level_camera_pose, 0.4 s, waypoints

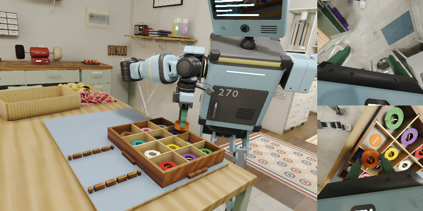R 112 287 762, -1 100 0, -3 0 -100, 54. L 705 55 672, 0 100 0, 99 0 -17, 110. Base. Camera 1278, 2 29 96, 100 -8 0
R528572441499600500497500400054 L676514418500600500599500483110 B500500500

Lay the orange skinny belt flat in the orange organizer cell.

R536576433500600500500500400044
